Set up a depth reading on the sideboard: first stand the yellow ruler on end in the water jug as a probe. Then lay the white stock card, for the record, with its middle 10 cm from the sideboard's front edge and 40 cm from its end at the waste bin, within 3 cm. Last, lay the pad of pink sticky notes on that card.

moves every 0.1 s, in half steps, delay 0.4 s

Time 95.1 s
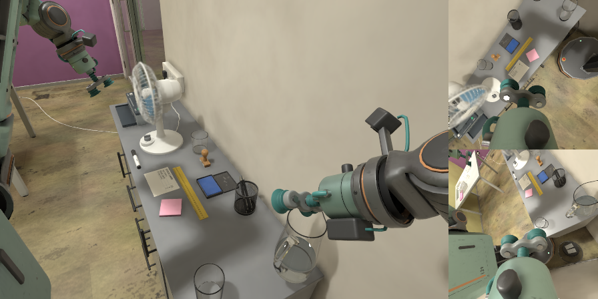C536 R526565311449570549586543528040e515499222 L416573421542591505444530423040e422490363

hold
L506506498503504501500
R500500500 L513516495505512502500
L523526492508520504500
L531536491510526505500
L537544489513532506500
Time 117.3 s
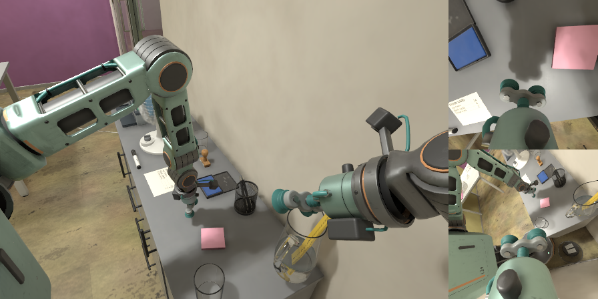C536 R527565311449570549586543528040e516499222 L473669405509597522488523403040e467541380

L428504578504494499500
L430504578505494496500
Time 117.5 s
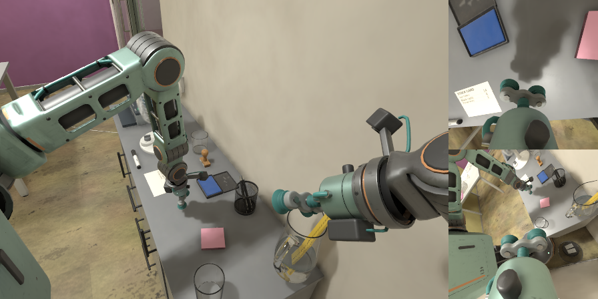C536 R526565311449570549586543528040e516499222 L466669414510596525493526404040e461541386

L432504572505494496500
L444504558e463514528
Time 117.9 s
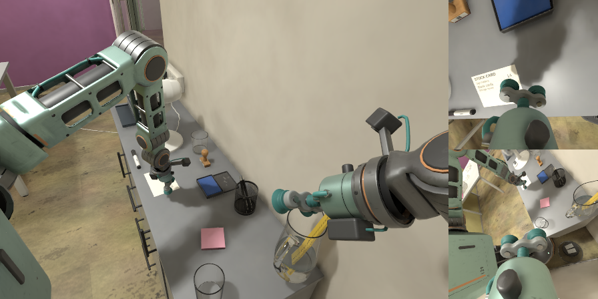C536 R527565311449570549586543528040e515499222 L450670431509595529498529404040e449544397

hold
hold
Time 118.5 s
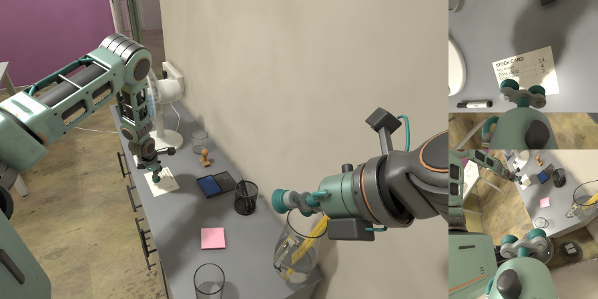C536 R526565311449570549586543528040e515500222 L439670443510595531501531405040e443547402

L504512505487500505500
L503518508481500507500
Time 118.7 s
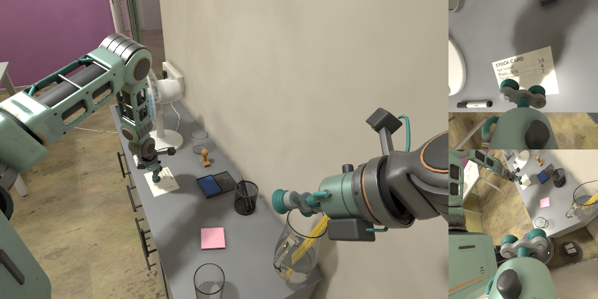C536 R526565311449570549586543528040e515500222 L439670443510595531502531405040e443547402

L502520512477500508500
L503522514475500507500
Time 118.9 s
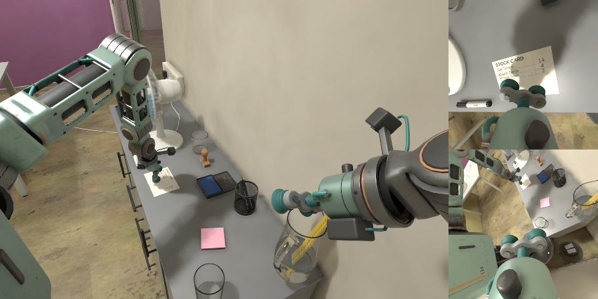C536 R526565311449570549586543528040e515500222 L439671443510595530502530405040e443547402

L504524511475500507500
L503528509479500507500
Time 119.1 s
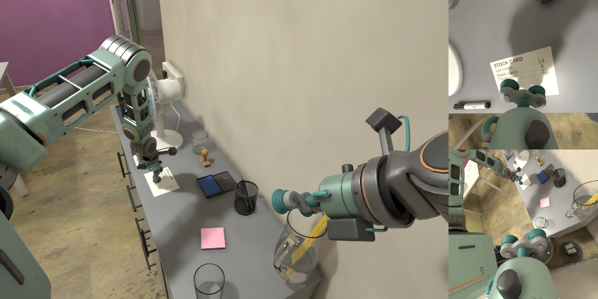C536 R526565311449570549586543528040e515500222 L439672444508597525501524403040e442549403

L503530508483500506500
L501528504491500503500
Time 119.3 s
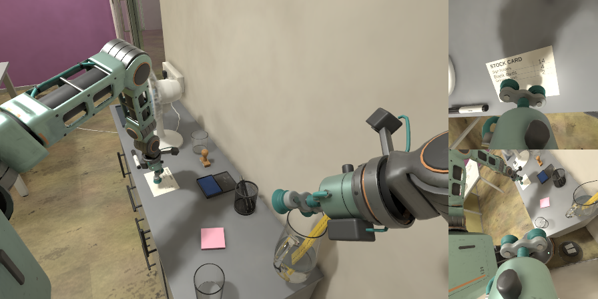C536 R526565311449570549586543528040e515500222 L439675445505599516501516401040e441553404

L501522502496500501500
L500514500
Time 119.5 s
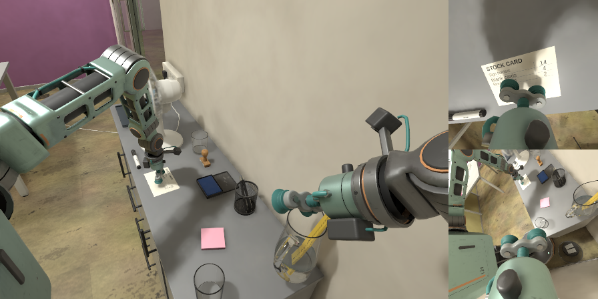C536 R526565311449570549586543528040e515500222 L440678446502600506500506400040e440557406

L499510498
hold
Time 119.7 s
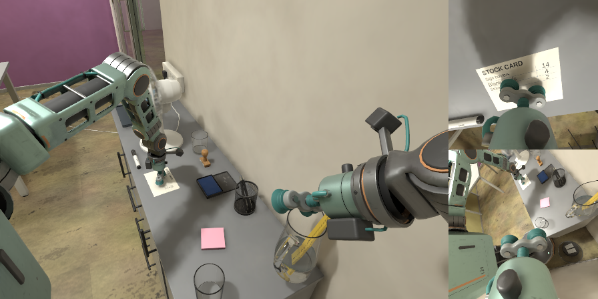C536 R526565311449570549586543528040e515500222 L440682447500600500500500400040e439561407

hold
L500500500500500500460
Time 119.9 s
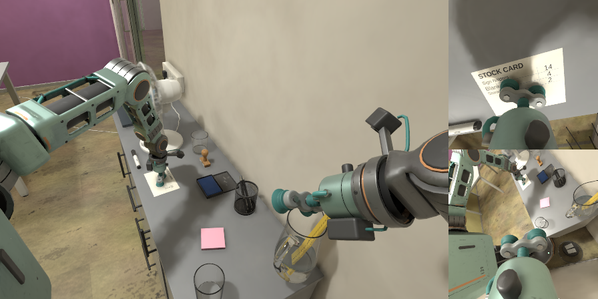C536 R526565311449570549586543528040e515500222 L440683447499600500500500400040e439563407

hold
hold
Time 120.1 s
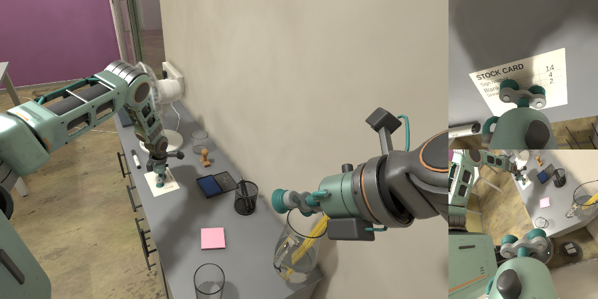C536 R526565311449570549586543528040e515500222 L440684447500600500500500400040e439564407

hold
hold
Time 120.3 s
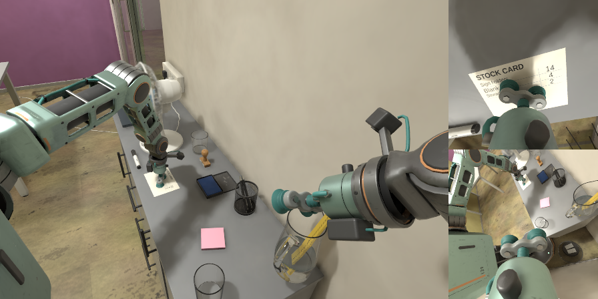C536 R526565311449570549586543528040e515500222 L440684447500600500500500400040e439564407

hold
L500498500
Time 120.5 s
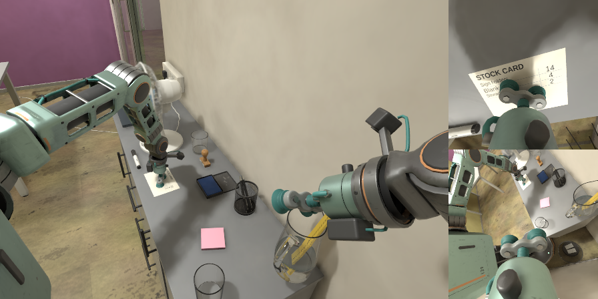C536 R526565311449570549586543528040e515500222 L440684447500600500500500400000e439564407

L500484500
L502468495503500497500
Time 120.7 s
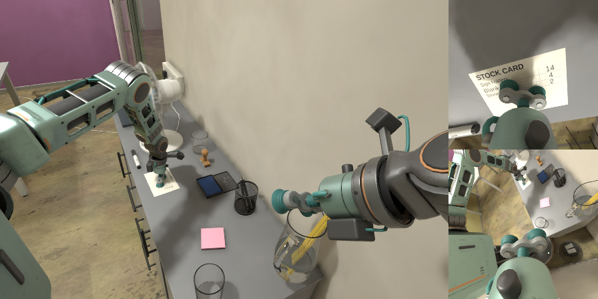C536 R526565311449570549586543528040e515500222 L440684447500600500500500400000e439564407

L509458484511500494500
L514454474519500493500
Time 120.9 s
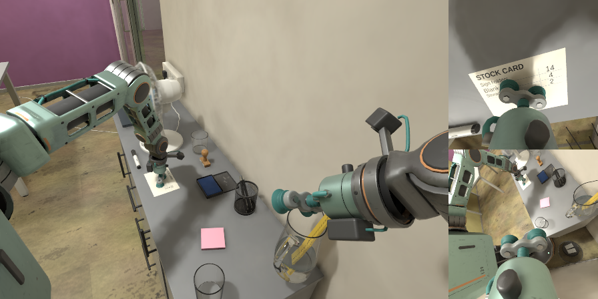C536 R526565311449570549586543528040e515500222 L440684447500600500500500400000e439564407

L517458469525500491500e531442472
L517466469525500491500
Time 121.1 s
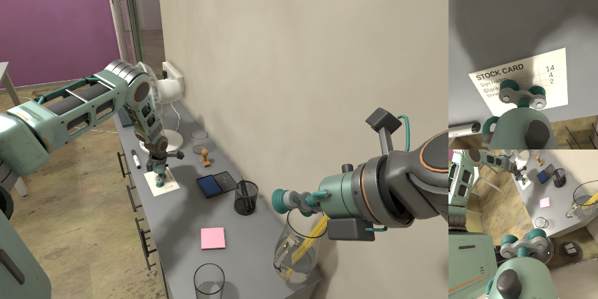C536 R526565311449570549586543528040e515500222 L440682447500600500500500400000e439560407

L514476474519500493500
L507484485513500495500
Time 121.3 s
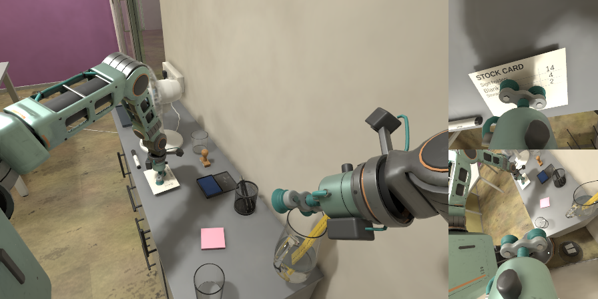C536 R526565312449570549586543528040e515500222 L441677445503600506500506400000e441553405

L502492493
hold
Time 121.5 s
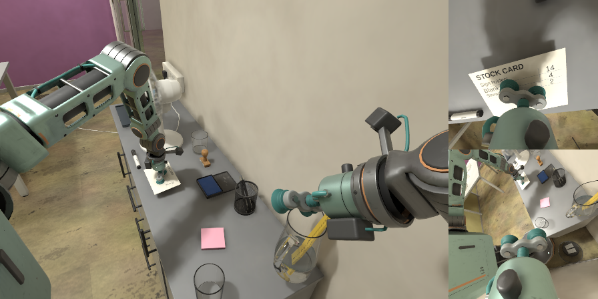C536 R526565311449570549586543528040e515499222 L444672440507598518501517402000e444548402

hold
hold
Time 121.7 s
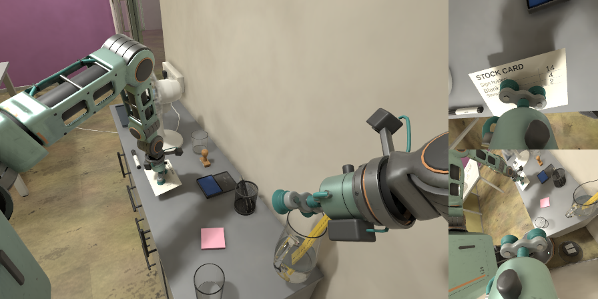C536 R527565311448570549586543528040e516500222 L445670438509597523501523403000e446545400

L512500479502502499500
L523500456501504497500
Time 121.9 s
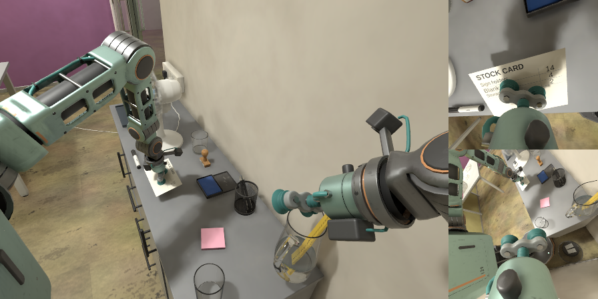C536 R526565311449570549586543528040e515499222 L445669438509597523501523403000e446545400

L535498435501504496500
L544498419499504496500
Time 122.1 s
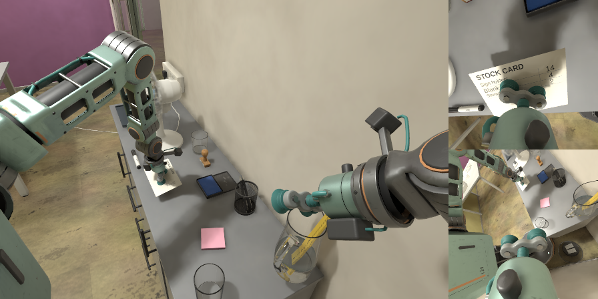C536 R526565311449570549586543528040e515499222 L445670438509597523501523403000e446545400

L547506410492502501500e548494462
L547514410483502506500e548502462
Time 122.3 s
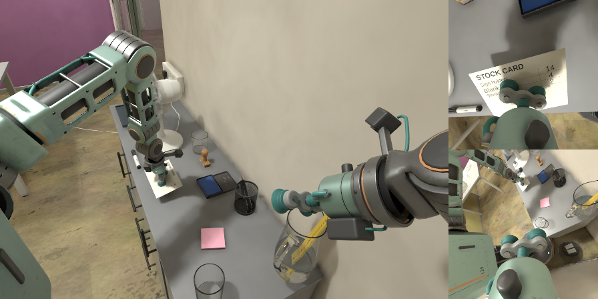C536 R526565311449570549586543528040e515499222 L448670432511597524500524403000e448544398

L541522418475502513500
L536530432472502516500
